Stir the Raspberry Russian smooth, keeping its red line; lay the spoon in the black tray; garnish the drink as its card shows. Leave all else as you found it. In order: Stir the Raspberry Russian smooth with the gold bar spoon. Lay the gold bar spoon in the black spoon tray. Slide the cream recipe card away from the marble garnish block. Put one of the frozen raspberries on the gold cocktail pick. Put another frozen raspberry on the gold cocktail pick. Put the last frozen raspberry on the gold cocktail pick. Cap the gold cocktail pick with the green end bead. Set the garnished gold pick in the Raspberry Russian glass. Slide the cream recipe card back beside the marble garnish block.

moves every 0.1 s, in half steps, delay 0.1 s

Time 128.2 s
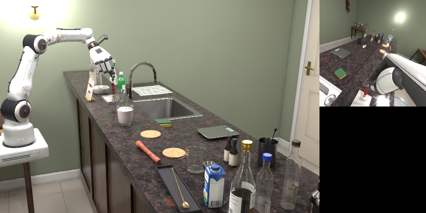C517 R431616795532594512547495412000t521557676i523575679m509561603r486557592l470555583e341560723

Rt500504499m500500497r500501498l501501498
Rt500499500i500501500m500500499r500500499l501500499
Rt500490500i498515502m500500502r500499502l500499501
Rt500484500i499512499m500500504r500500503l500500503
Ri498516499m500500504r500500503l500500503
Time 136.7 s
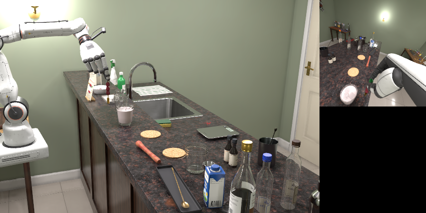C517 R438595687534594505531493405000t521551676i523582678m510564589r486561579l468560572e304552682

R499500502
hold
hold
R500500500
hold
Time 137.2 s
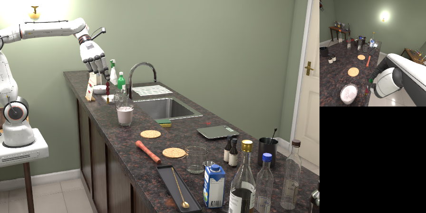C517 R438595687534594505531493405000t521551676i523582678m510564589r486561579l468560572e304552682

hold
hold
hold
hold
hold
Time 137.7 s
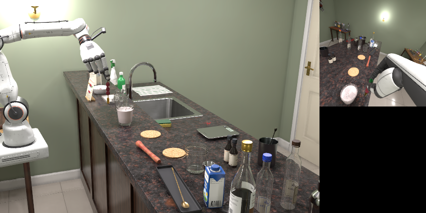C517 R438595687534594505531493405000t521551676i523582678m510564589r486561579l468560572e304552682

R508498501
R521498507
R540500513
R555502520
R569500526
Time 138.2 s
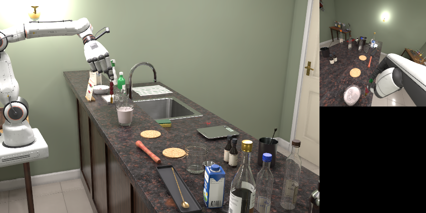C517 R444595689534594505531494405000t521551676i523582678m510564589r486561579l468560572e309551684

R577498528
R583500530
R581500529
R570502524
R557508519
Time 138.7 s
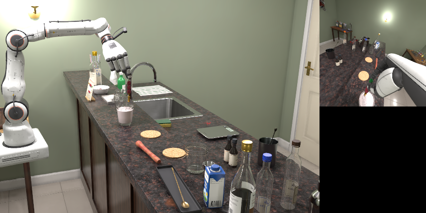C517 R468595698533594504531494405000t521551676i523582678m510564589r486561579l468560572e334552692

R534522513
R516538507
R502546501
R495546498
R484532493
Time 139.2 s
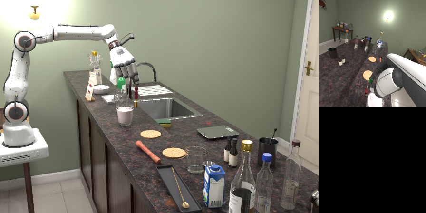C517 R473605700534594505531493405000t521551676i523582678m510564589r486561579l468560572e339552694

R472518490
R460508487
R454506484
R453506483
R454508484
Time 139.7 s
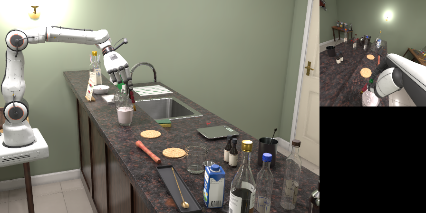C517 R463610696535594505531493405000t522551676i523582678m510564589r486561579l468560572e328551690

R456514485
R458520486
R458524486
R462526487
R467530490
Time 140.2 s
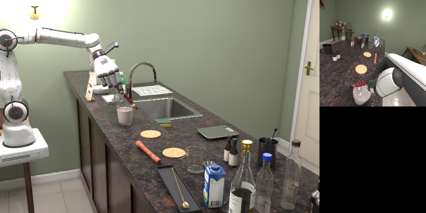C517 R452616692535594505531493405000t522551676i523582678m510564589r486561579l468560572e317551686

R472532490
R479530493
R483528495
R487528494
R489530495
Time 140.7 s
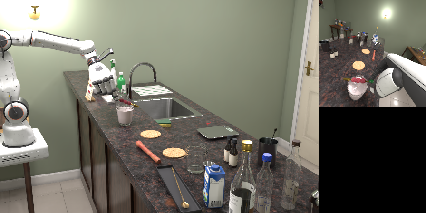C517 R446624691535594505531493405000t522551676i523582678m510564589r486561579l468560572e313551685

R493530497
R495528498
R495524498
R496520498
R498510499
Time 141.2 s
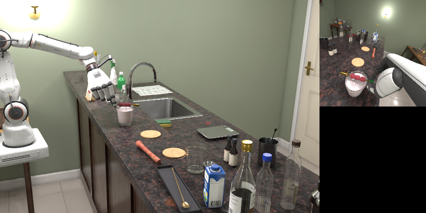C517 R445631690534594505531493405000t522551676i523582678m510564589r486561579l468560572e313551685

hold
hold
hold
R500502500t500508497r500501500
R500506500
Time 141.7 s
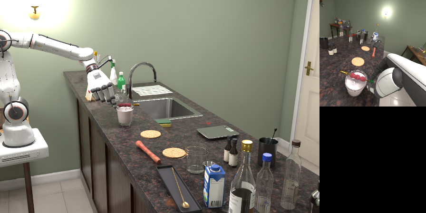C517 R445632690534594505531493405000t522551676i523582678m510564589r486561579l468560572e313551685

R500506500
R498504499
hold
R500500500
hold
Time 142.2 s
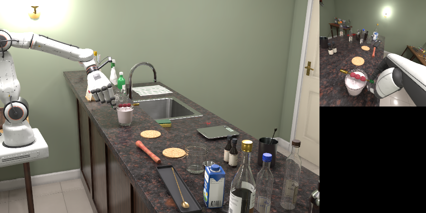C517 R445633690534594505531493405000t522551676i523582678m510564589r486561579l468560572e313551685

hold
hold
Rt500506499i501493498
Rt500502499i500498499
Rt500499500i500501500
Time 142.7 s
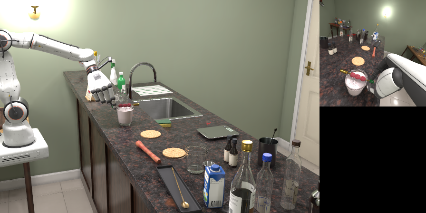C517 R445633690534594505531493405001t522551676i523582678m510564589r486561579l468560572e313551685

Ri500501500
Rt500498500i500502500
Rt500498500i499503500
Rt500494500i499507500m500499502r500499502l500499502
Rt500488501i499512500m500501505r500500505l500500504
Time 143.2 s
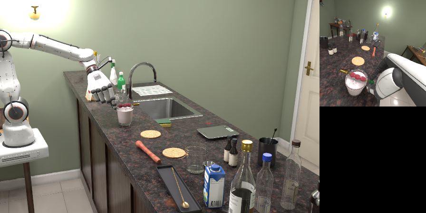C517 R445633690534594505531493405007t522547676i522586678m510564590r486561580l468559573e313551685

Ri499511500m499500507r500499506l501498505
Rm500495508r500495506l502497508
Ri500502500m500498509r500496506l502497505
Rm500500507r500499507l501498504
Rt500499500m499502505l500500503
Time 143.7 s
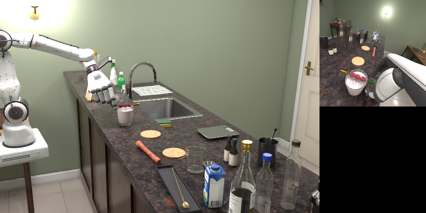C517 R445633690534594505531493405022t522536677i522597678m509562603r486557591l470556582e313551685

Rm499500503r500500503
R498498499r500500501l500500501
R495492498m500500501
R489484495
R481474494
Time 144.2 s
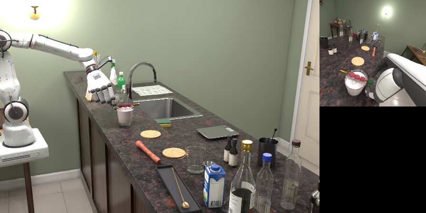C517 R444632690534594505531493405022t522536677i522597678m509562605r486557593l469556584e312551684

R474466491
R461460485
R445454480
R436450476
R433450475
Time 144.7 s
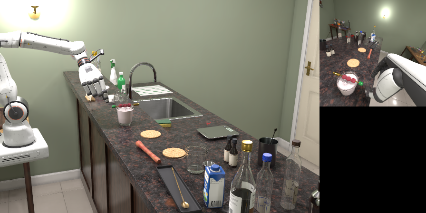C517 R433622686535594505531493405023t522536677i522597678m509562605r486557593l469556584e301553681

R438452477
R447460481
R463474486
R478484490
R491492496
